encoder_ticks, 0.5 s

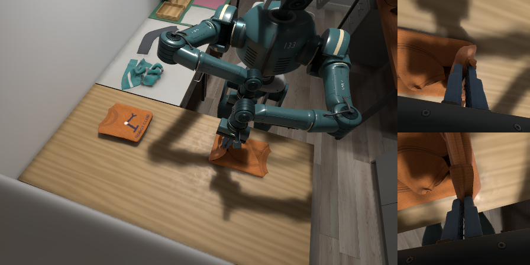R joints 106 19 -103 124 -88 84 -80, 332 -49 962, 15 -12 -98, 5 -99 13, 4. L joints 90 12 -89 90 -96 83 82, 467 -43 960, 14 -12 -98, 5 -99 13, 7. Torso joints 385. Base. Camera 842 -19 1673, -47 -18 -87, -37 93 1
3259,2266,873,3455,1043,3003,1133,4,3069,2182,1037,3072,950,2987,2979,7,385,0,0,2048

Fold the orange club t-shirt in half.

3268,2405,848,3529,1029,3013,1125,4,3068,2034,1039,2924,954,2982,2921,6,385,-7,31,2102
